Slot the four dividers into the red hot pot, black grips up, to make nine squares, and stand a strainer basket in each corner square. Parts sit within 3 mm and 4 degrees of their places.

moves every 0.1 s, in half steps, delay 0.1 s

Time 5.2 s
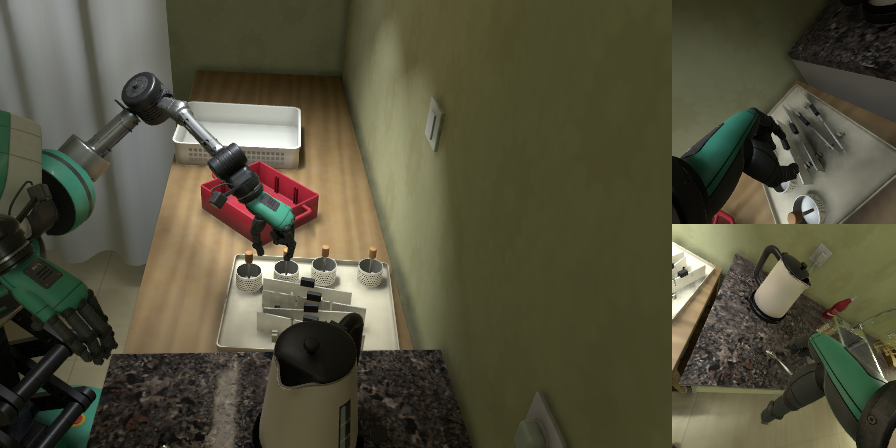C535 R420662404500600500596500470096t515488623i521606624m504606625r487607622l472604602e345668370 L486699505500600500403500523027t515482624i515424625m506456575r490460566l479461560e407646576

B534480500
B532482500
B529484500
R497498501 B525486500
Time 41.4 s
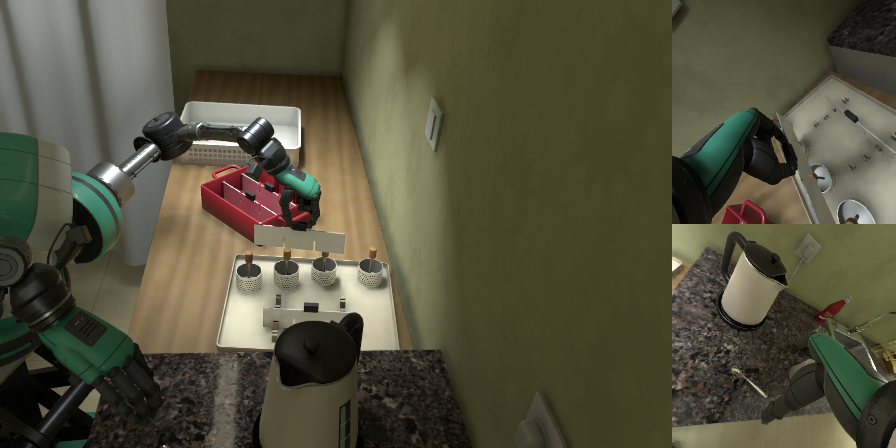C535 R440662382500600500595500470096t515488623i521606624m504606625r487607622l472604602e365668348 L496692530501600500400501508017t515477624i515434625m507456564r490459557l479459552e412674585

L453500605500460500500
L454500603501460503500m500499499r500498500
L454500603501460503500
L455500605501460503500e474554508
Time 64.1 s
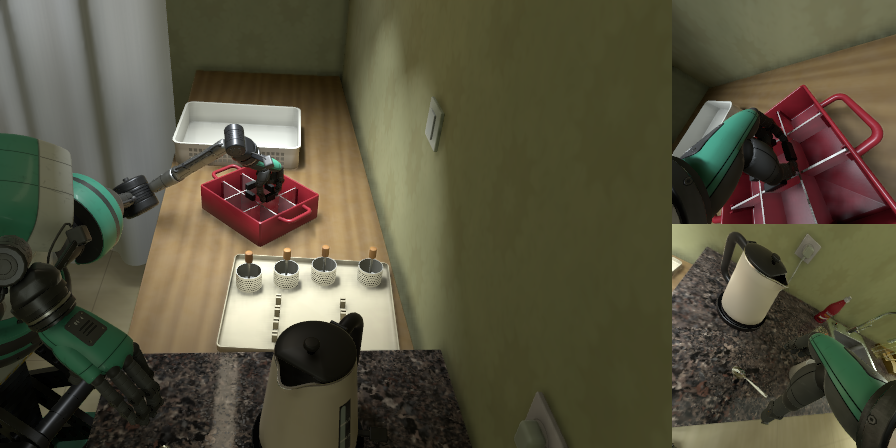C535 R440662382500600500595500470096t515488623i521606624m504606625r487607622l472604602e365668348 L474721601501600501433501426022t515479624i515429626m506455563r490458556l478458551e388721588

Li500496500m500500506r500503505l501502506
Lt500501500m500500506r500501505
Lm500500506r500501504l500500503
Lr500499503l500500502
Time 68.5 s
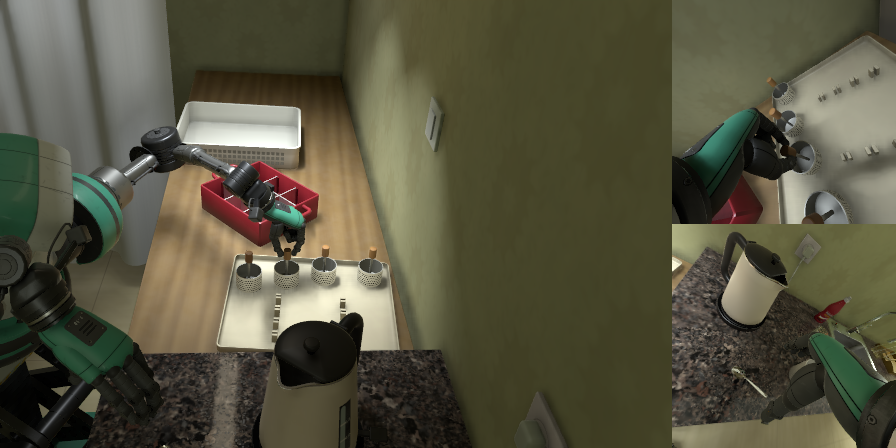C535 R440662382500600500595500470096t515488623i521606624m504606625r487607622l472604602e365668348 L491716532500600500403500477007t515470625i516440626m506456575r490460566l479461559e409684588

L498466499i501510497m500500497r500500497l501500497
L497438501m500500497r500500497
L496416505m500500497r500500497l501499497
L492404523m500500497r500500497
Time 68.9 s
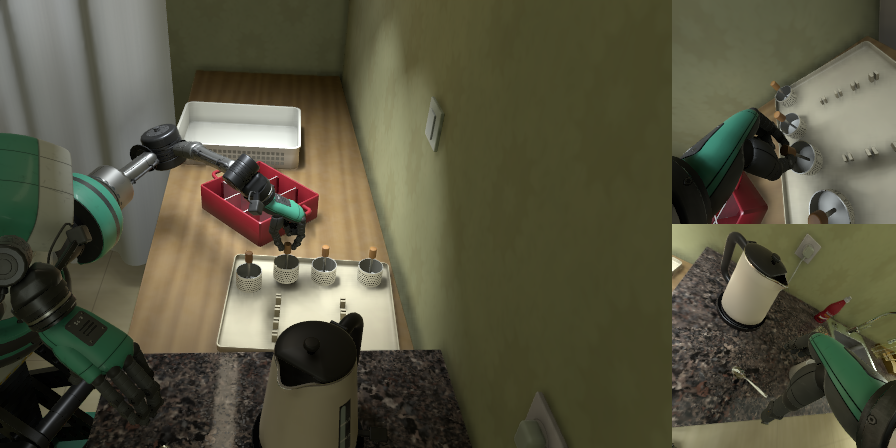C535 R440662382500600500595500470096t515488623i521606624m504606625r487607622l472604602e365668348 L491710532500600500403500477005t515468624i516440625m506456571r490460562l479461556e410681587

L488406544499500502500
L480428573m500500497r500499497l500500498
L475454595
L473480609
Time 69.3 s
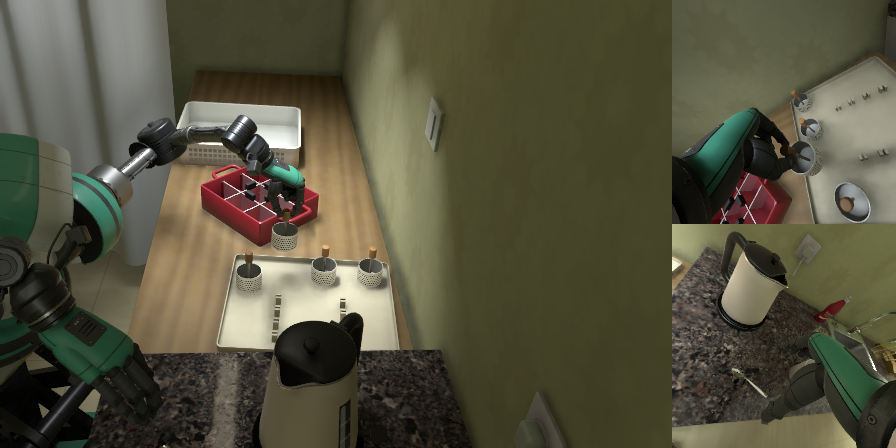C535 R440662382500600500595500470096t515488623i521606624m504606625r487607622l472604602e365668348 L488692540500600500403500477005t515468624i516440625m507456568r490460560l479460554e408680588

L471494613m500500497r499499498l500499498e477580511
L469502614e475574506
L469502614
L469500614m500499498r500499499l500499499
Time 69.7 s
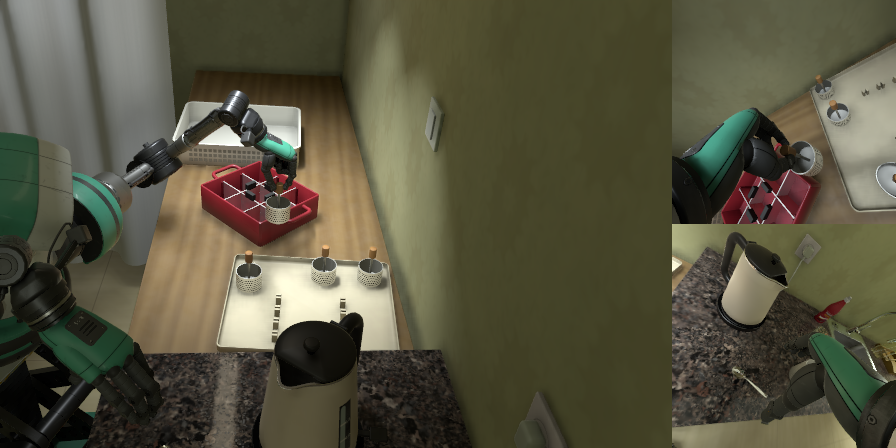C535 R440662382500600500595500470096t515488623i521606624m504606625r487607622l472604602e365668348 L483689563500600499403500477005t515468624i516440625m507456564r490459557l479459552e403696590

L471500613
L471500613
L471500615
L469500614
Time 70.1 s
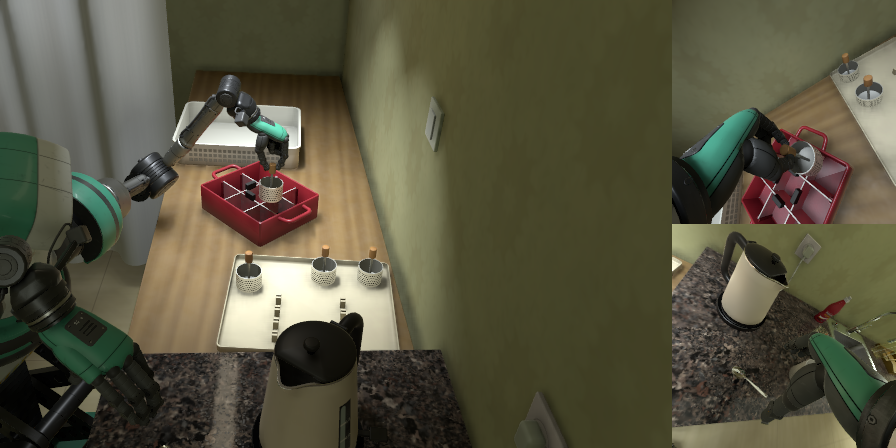C535 R440662382500600500595500470096t515488623i521606624m504606625r487607622l472604602e365668348 L477689587500600499403500478006t515468624i516440625m507455563r490458556l478458551e401705590

L469500614
L471502615
L471502613
L473506609
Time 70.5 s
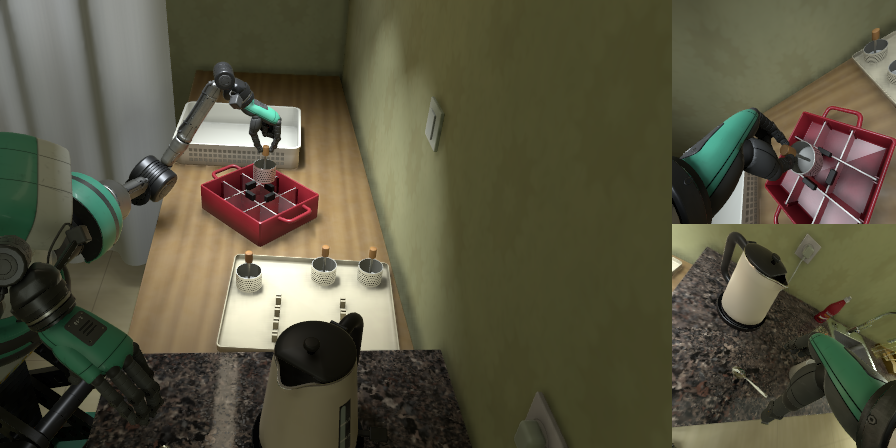C535 R440662382500600500595500470096t515488623i521606624m504606625r487607622l472604602e365668348 L470690611500600499403500478006t515468624i516440625m507455563r490458556l478458551e400707590

L473512601
L479520575e492490506
L488522549
L496520524
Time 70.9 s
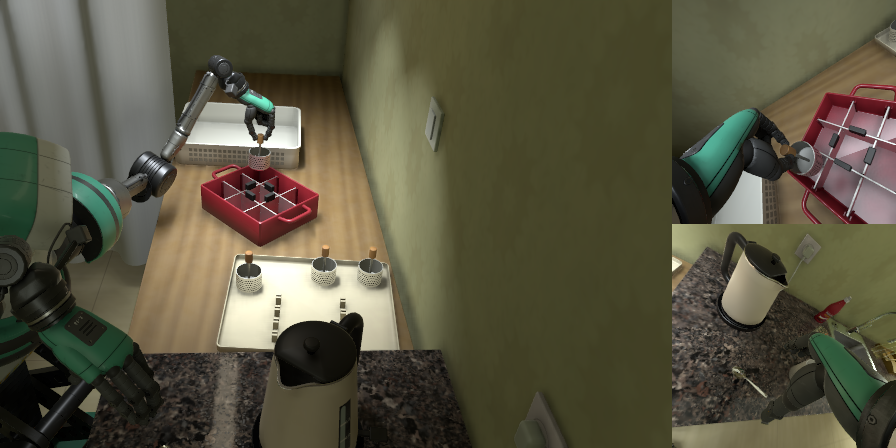C535 R440662382500600500595500470096t515488623i521606624m504606625r487607622l472604602e365668348 L465692631500600499403500478006t515468624i516440625m507455563r490458556l478458551e399704590

L499512508
L499506502
hold
hold
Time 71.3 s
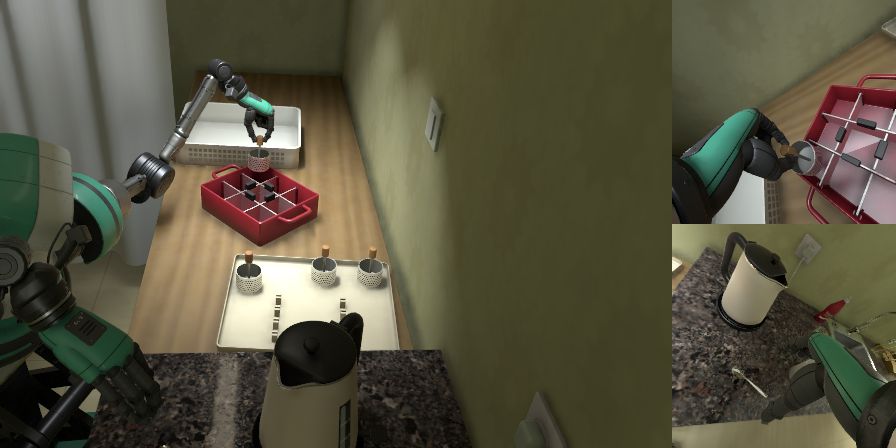C535 R440662382500600500595500470096t515488623i521606624m504606625r487607622l472604602e365668348 L465696634500600500403500477006t515468624i516440625m507455563r490458556l478458551e398705591

hold
hold
hold
hold
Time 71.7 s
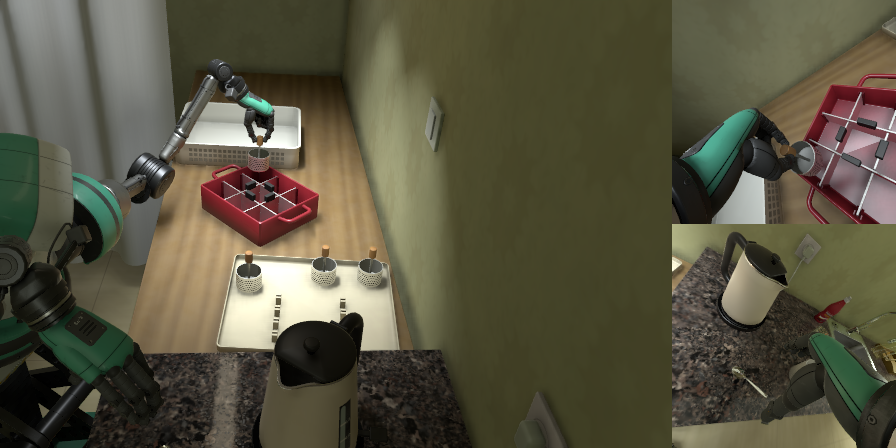C535 R440662382500600500595500470096t515488623i521606624m504606625r487607622l472604602e365668348 L465696634500600500403500477006t515468624i516440625m507455563r490458556l478458551e398705590

hold
hold
L501514498501500498500
L501532498501500496500
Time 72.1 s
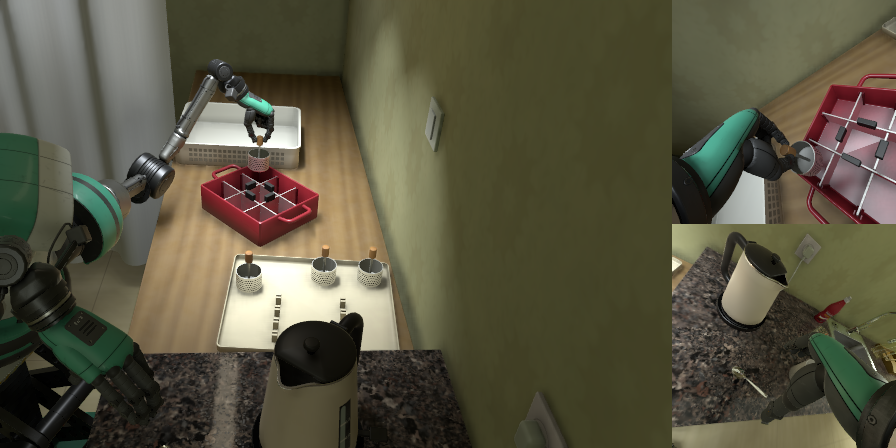C535 R440662382500600500595500470096t515488623i521606624m504606625r487607622l472604602e365668348 L465696634500600500403500477006t515468624i516440625m507455563r490458556l478458551e398705590

L500548500501500496500
L500554500504500495500
L498558499
L498554499501500498500
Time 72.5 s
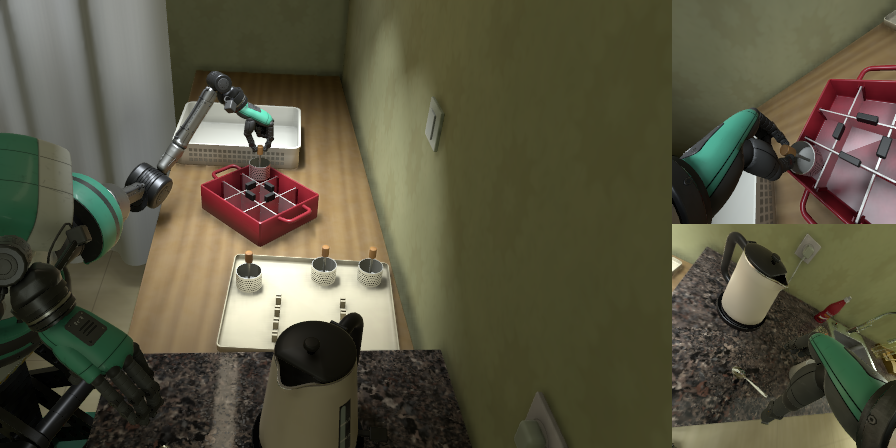C535 R440662382500600500595500470096t515488623i521606624m504606625r487607622l472604602e365668348 L465704634503600501403503477006t515468624i516440625m507455563r490458556l478458551e396714589

L500542500
L500528500
L500516500
L500508500t500493498i501509497r500499500
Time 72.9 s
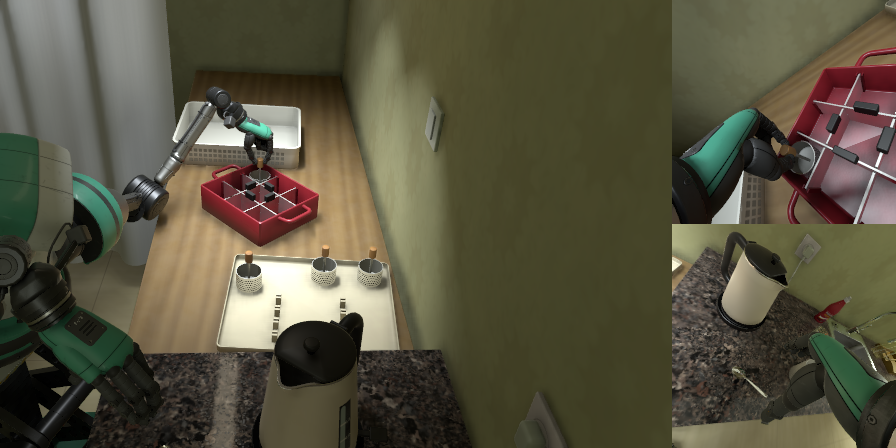C535 R440662382500600500595500470096t515488623i521606624m504606625r487607622l472604602e365668348 L465714634504600502403504477006t515468624i516440625m507455563r490458556l478458551e394720587

L500504500t500498499i500503499
L498502499t500501500i500499500r500501500
Lt500501500i500498500r500501500
L500500500t500501500i500498500
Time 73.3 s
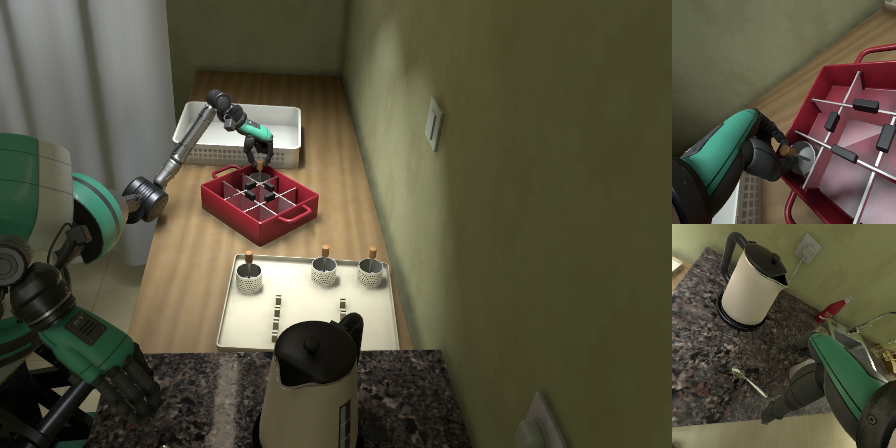C535 R440662382500600500595500470096t515488623i521606624m504606625r487607622l472604602e365668348 L465715634504600502403504477007t515469624i515439625m507455563r490458556l478458551e394721586

Lt500502500i499498500
Lt500506500i499493500m500500502r500500501l500501501
Lt500507500i500493500m500499504r500501504l500501503
Lt500504501m500501505l500501503
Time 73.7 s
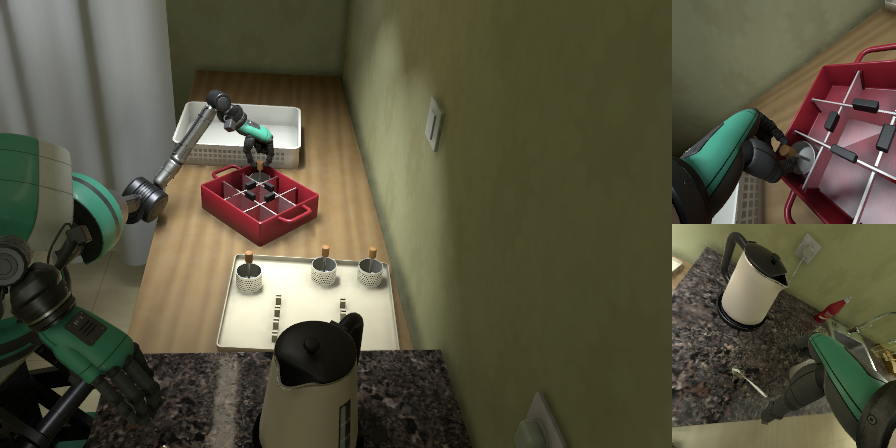C535 R440662382500600500595500470096t515488623i521606624m504606625r487607622l472604602e365668348 L465716634504600502403504477014t515473624i515434625m507455563r490459557l478459551e394721586

Lm500502507r500501507l501501506
Li500499500m500502507l500500504
L500498500l500500502
L500492500r500500502l500500502
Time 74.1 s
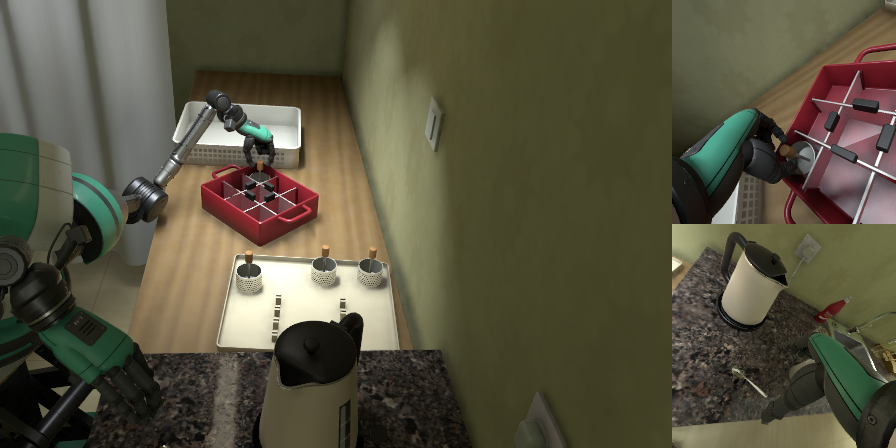C535 R440662382500600500595500470096t515488623i521606624m504606625r487607622l472604602e365668348 L465715634504600502403504477018t515476625i515430625m507457572r490460564l478460557e394721586

L498478499t500501500m499500502r500500502
L497462495
L500452475500502500500l500500501
L502450448500506500500
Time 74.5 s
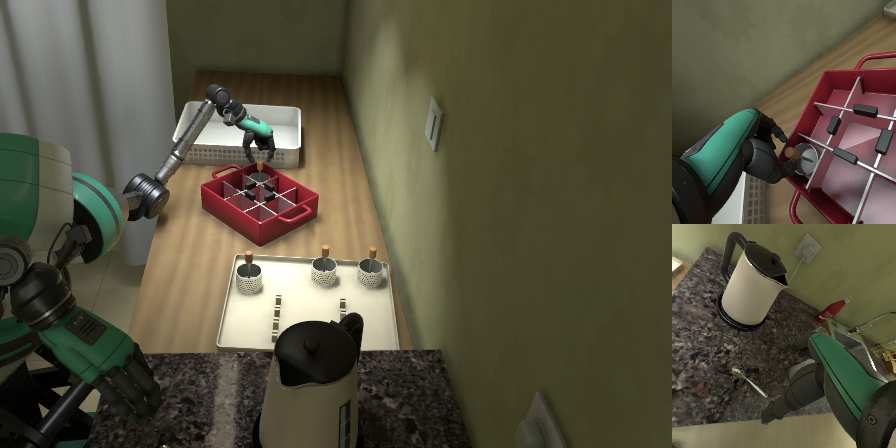C535 R440662382500600500595500470096t515488623i521606624m504606625r487607622l472604602e365668348 L465710633504600502403504477018t515476625i515430625m506457574r490460566l478460558e395719587

L504466419500516500500
L504484398500528500500l501501501e493516496
L504496386499536502500e477514499
L505502384499538502500e466502506
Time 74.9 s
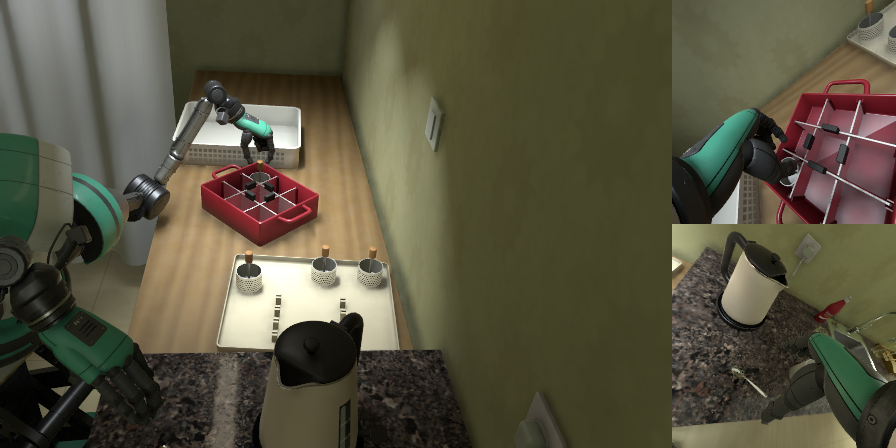C535 R440662382500600500595500470096t515488623i521606624m504606625r487607622l472604602e365668348 L466704615504600502400504491018t515477625i515430625m506457574r490460566l479461559e395719587

L505502384499538502500e463494509
L505506384499538502500e477496505
L505504384497540501500
L505504384497540503500
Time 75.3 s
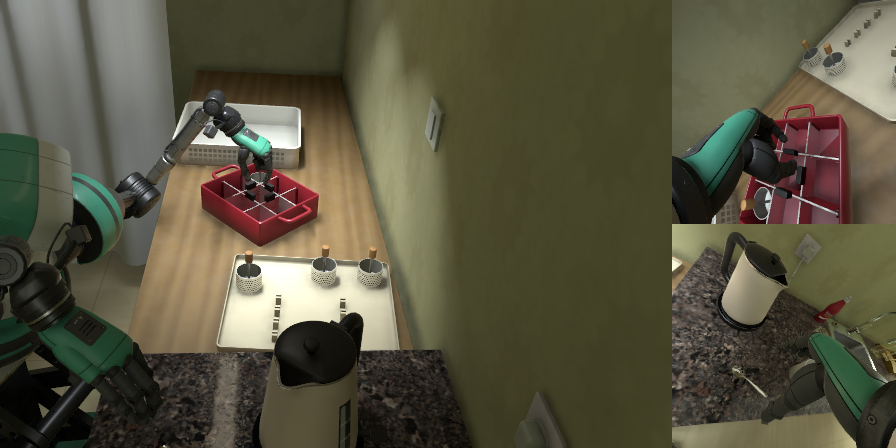C535 R440662382500600500595500470096t515488623i521606624m504606625r487607622l472604602e365668348 L466705591503600502402502518018t515477625i515430625m506457574r490460566l479461560e389719588

L507504384497540503500
L507504384497538501500
L505502384497538501500
L505502382499540502500
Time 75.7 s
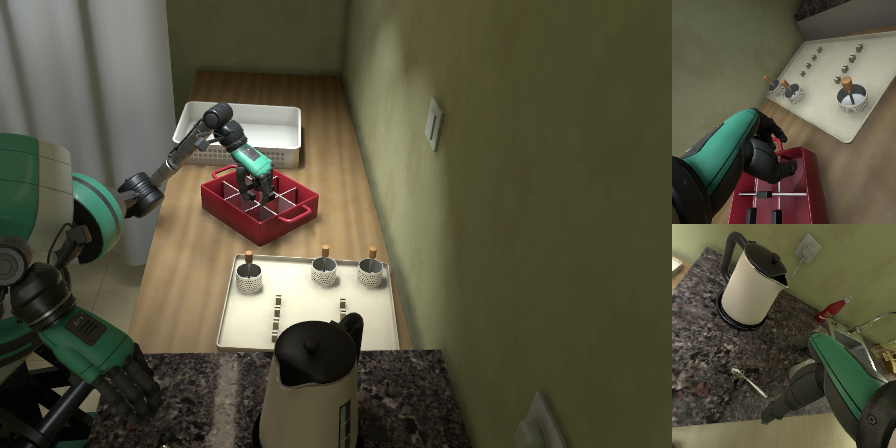C535 R440662382500600500595500470096t515488623i521606624m504606625r487607622l472604602e365668348 L467705567502600501411501545018t515477625i515430625m506457574r490460566l479461560e391719588

L505502382499540502500
L507504384497538501500e520462509
L505506388497530501500e520460509
L505508396498520499500e526462504
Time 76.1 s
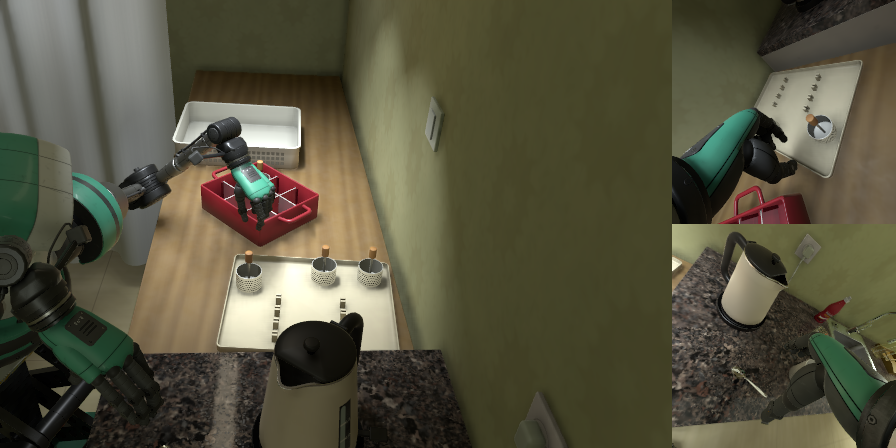C535 R440662382500600500595500470096t515488623i521606624m504606625r487607622l472604602e365668348 L468706542500600501426499567018t515477625i515430625m506457574r490460566l479461560e396713589

L504508419498512499500
L504510444
L501510471
L500510487
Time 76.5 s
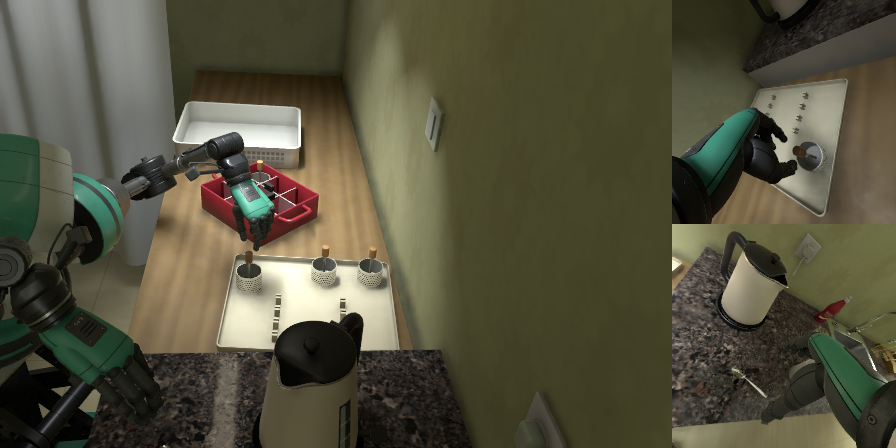C535 R440662382500600500595500470096t515488623i521606624m504606625r487607622l472604602e365668348 L469708527500600501431499573018t515477625i515430625m506457574r490460566l479461560e400706590

hold
L501502498
hold
hold
hold
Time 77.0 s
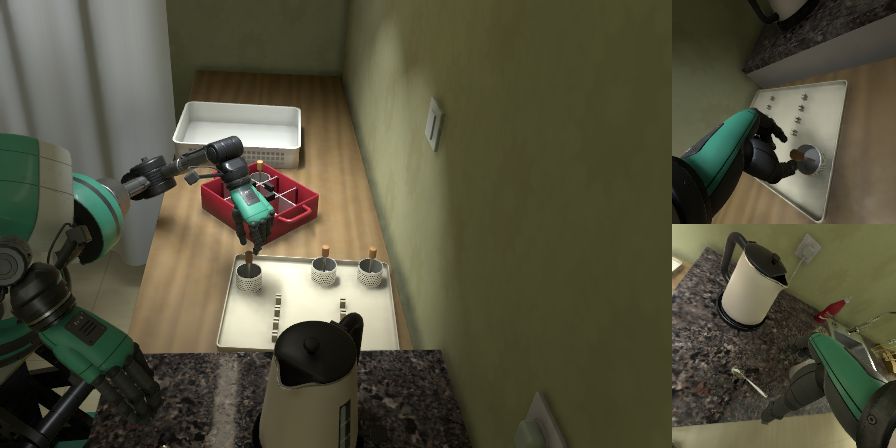C535 R440662382500600500595500470096t515488623i521606624m504606625r487607622l472604602e365668348 L469709526500600500431500573018t515477625i515430625m506457574r490460566l479461560e400706590

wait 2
L499510502
L497522501
L497528501
L500524500t500496500i499503500
L500520500t500494500i499505500
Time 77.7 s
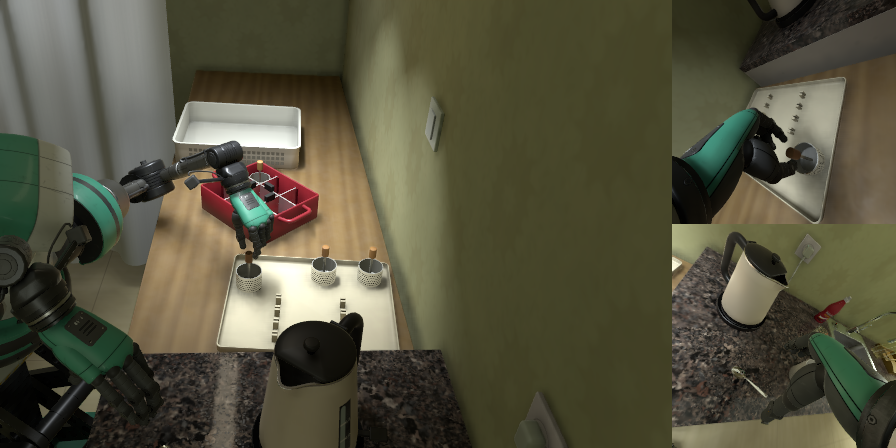C535 R440662382500600500595500470096t515488623i521606624m504606625r487607622l472604602e365668348 L468713526500600500431500572018t515477625i515430625m506457574r490460566l479461560e398709590

L500514500t500494500i500505500
L499508502t500494500i500506500
Lt500495500i501506500
Lt500495500i500506500
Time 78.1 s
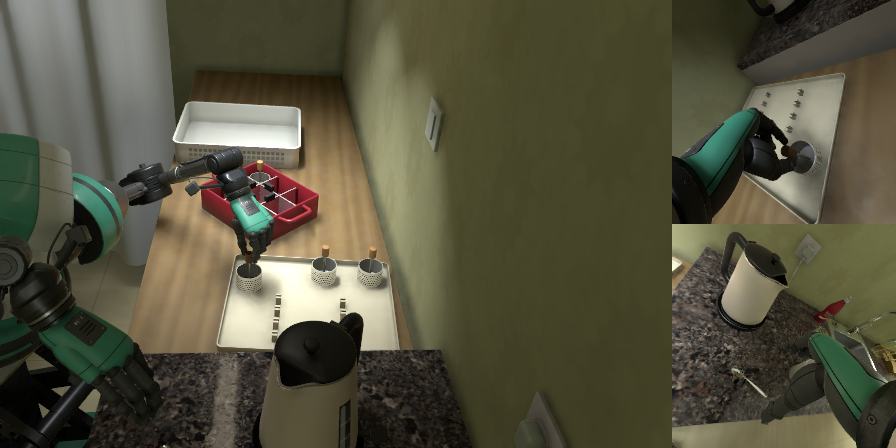C535 R440662382500600500595500470096t515488623i521606624m504606625r487607622l472604602e365668348 L469716526500600500431500573010t515470625i515435626m506457574r490460566l479461560e397711589

Lt500495500i501506500
Lt500496499i500504499
Lt501492497i501508497m500500498r500500498l500499498
L500498500t501488495i502512495m500500497r500500497l500500497
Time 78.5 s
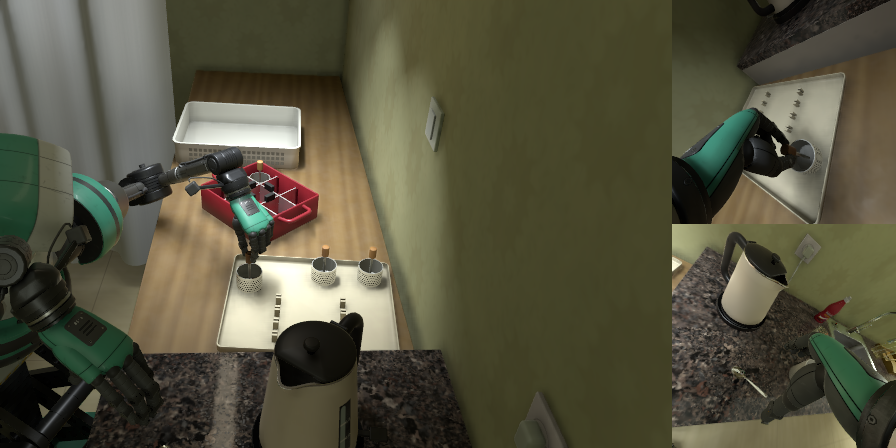C535 R440662382500600500595500470096t515488623i521606624m504606625r487607622l472604602e365668348 L468716527500600500431500573005t515468625i515438626m506457574r490460566l479461560e397711589

L500486500t501488496l501500497
L498468499t501487496i502512496m500500497r500500497l501500497
L498444499m500500497r500500497
L499424504m500500497l500500498
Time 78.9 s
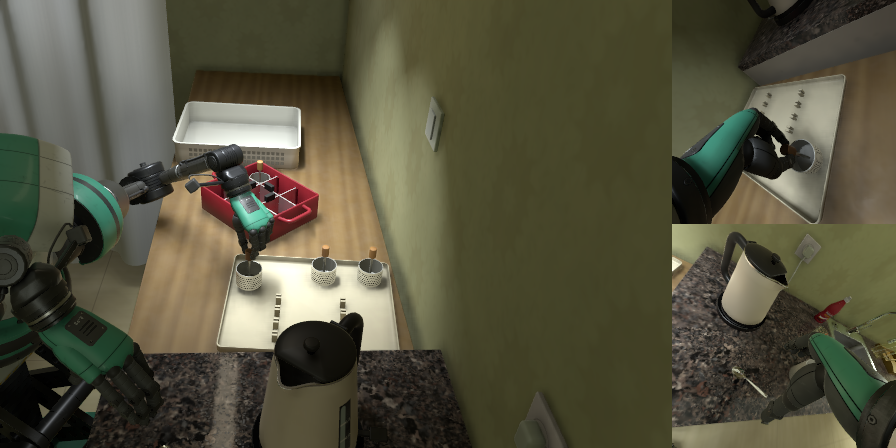C535 R440662382500600500595500470096t515488623i521606624m504606625r487607622l472604602e365668348 L468713527500600500431500573004t515467624i516439625m506456571r490460563l479461556e398709590

L494410517m500500497r500500497l500500498
L486408535
L476424560500498500500m500500497r500500497l500499498
L469448582500496500500
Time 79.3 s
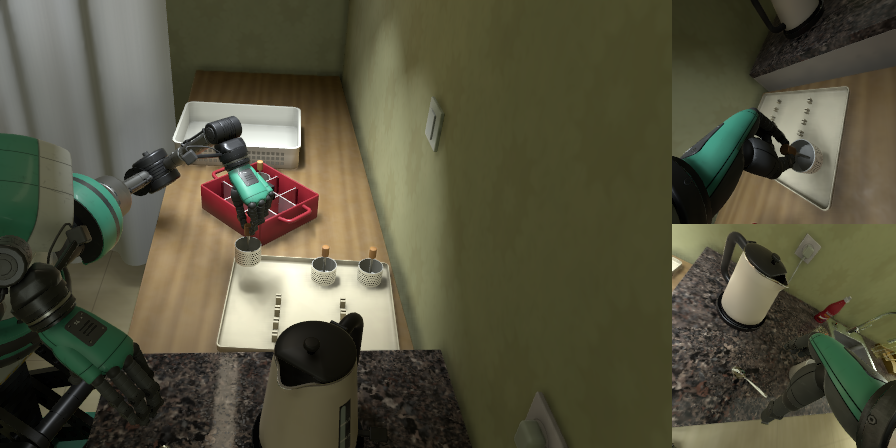C535 R440662382500600500595500470096t515488623i521606624m504606625r487607622l472604602e365668348 L467696530500600500431500572005t515467624i516439625m506456568r491460559l479461554e402700590

L464472598499494502500m500500497r499499498l500499498
L464490604499492502500
L464500604500490500500m500499497l500499499e475538498
L464502604502490501500r500498499e463522505
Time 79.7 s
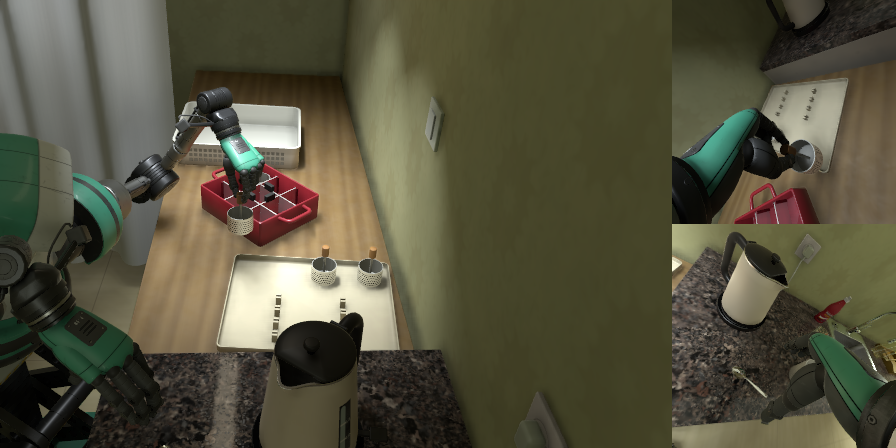C535 R440662382500600500595500470096t515488623i521606624m504606625r487607622l472604602e365668348 L461689549500600499428501570005t515467624i516439625m506456565r490460557l479459552e401707589

L461502605502492501500e458510507
L461500605502492501500e450498511
L463502606501490503500e443486513
L463502606501490503500e439478513
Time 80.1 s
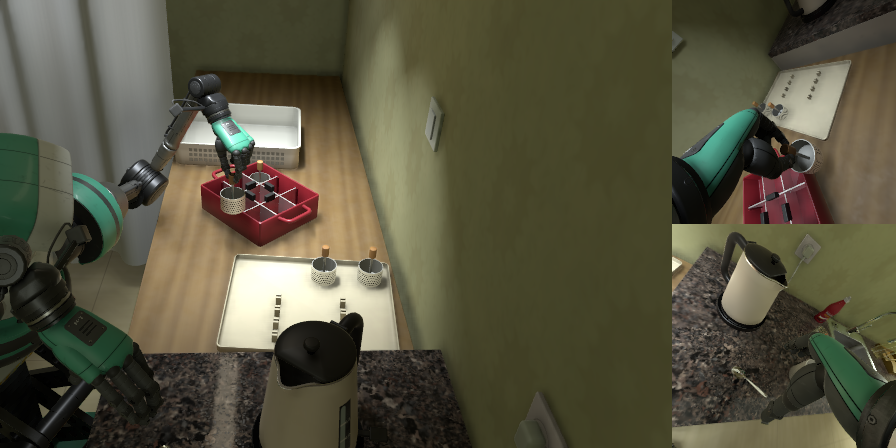C535 R440662382500600500595500470096t515488623i521606624m504606625r487607622l472604602e365668348 L453689571501600499424502565005t515467624i516439625m506455563r490458556l478459551e392711591

L463502606502492501500e442478510
L464506604502494501500e449476508
L466510598502496501500e456474506
L469518589e459480503
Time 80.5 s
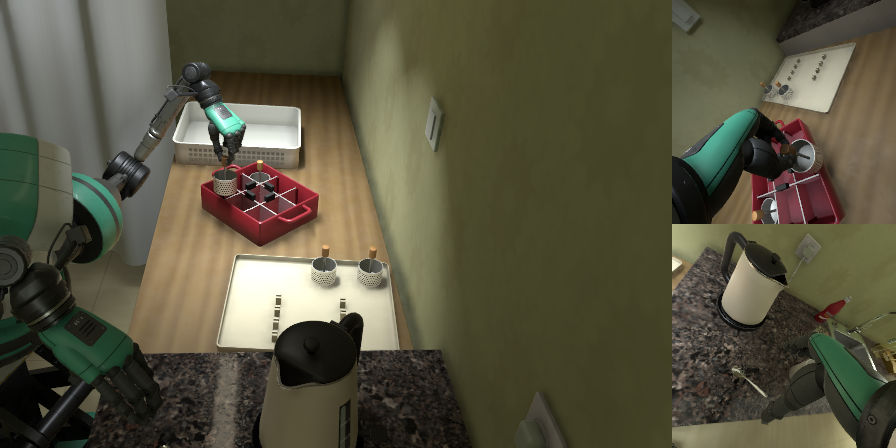C535 R440662382500600500595500470096t515488623i521606624m504606625r487607622l472604602e365668348 L446689590500600499420501561005t515467624i516439625m506455563r490458556l478459551e381706593

L479522565e468484502
L487522540e473492499
L494518519e473496498
L497514508e477494499
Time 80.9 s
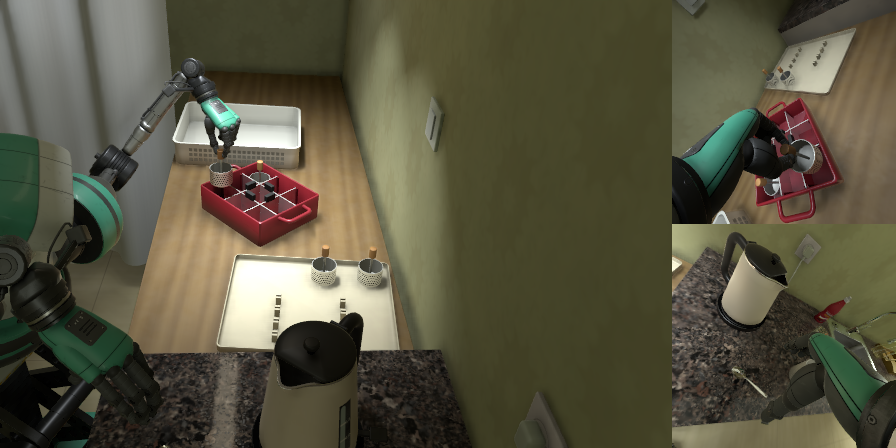C535 R440662382500600500595500470096t515488623i521606624m504606625r487607622l472604602e365668348 L441694607500600499420501560005t515467624i516439625m506455563r490458556l478459551e374703593

Le490498499
hold
hold
hold
